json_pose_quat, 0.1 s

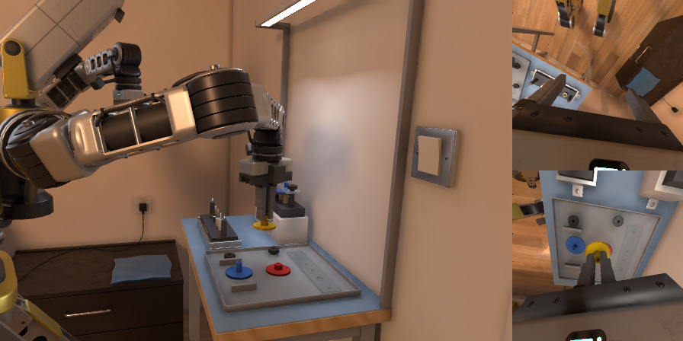R 453 -263 924, 0 0 -100, 100 2 0, 11. L 292 137 1064, 0 0 -100, 0 100 0, 110. Base. Camera -40 -886 1168, 59 79 -18, 80 -59 3
{"right": {"position": [0.453, -0.263, 0.924], "rotation": [0.000, -0.699, -0.715, 0.003], "gripper": 0.011}, "left": {"position": [0.292, 0.137, 1.064], "rotation": [0.000, -0.001, 1.000, 0.000], "gripper": 0.110}, "base": [0.000, 0.000, 0.000]}

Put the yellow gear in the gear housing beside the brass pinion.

{"right": {"position": [0.458, -0.210, 0.924], "rotation": [0.000, -0.707, -0.707, 0.000], "gripper": 0.000}}
